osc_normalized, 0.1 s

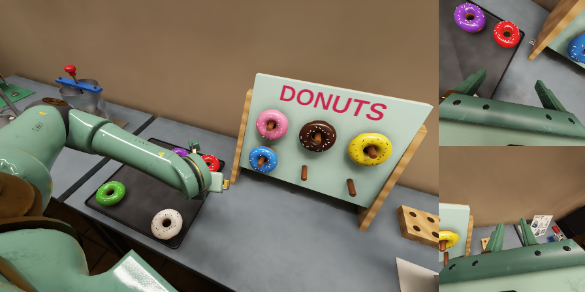R 569 -183 483, 83 -44 -35, -11 -73 67, 34. L 398 281 114, 49 20 -85, 44 -90 4, 104. Base. Head 35 44. Camera 122 47 614, 59 41 -69, 57 -82 0

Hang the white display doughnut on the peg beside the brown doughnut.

[0.000, 0.000, 0.000, 0.000, 0.000, 0.000, 0.38, -0.056, 0.041, -0.001, -0.056, 0.088, 0.038, -0.89, 0.000, 0.000, 0.000, 0.000, 0.000]
